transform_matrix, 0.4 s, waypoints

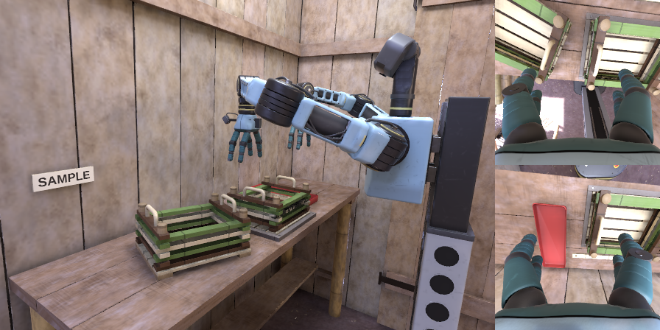R 433 -195 282, 0 0 -100, 0 100 0, 112, tips 19 -66 131, 19 66 131, -19 66 131, -19 -66 131. L 485 169 276, 0 0 -100, 0 -100 0, 112, tips 19 66 131, 19 -66 131, -19 -66 131, -19 66 131. Base. Camera -12 1055 437, 48 -86 -19, -87 -49 4
right matrix: -1.000 0.000 -0.001 0.433 0.000 1.000 0.000 -0.195 0.001 0.000 -1.000 0.282; gripper: 0.112; thumb: 0.019 -0.066 0.131; index: 0.019 0.066 0.131; middle: -0.019 0.066 0.131; ring: -0.019 -0.066 0.131
left matrix: 1.000 0.000 -0.002 0.485 0.000 -1.000 0.000 0.169 -0.002 0.000 -1.000 0.276; gripper: 0.112; thumb: 0.019 0.066 0.131; index: 0.019 -0.066 0.131; middle: -0.019 -0.066 0.131; ring: -0.019 0.066 0.131
base: 0.000 0.000 0.000

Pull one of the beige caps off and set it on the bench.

right matrix: -1.000 0.000 -0.001 0.430 0.000 1.000 0.000 -0.195 0.001 0.000 -1.000 0.284
left matrix: 1.000 0.000 -0.002 0.483 0.000 -1.000 0.000 0.169 -0.002 0.000 -1.000 0.277
base: 0.010 0.002 -0.009
